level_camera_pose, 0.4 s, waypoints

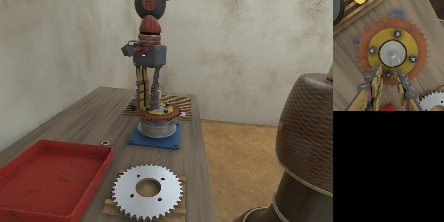R -46 223 571, 0 100 -1, 81 -1 -58, 26. Camera 356, 2 40 92, 100 -6 0
R489556393500600499581499442026

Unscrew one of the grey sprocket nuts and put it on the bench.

R489558393500600500581499442022
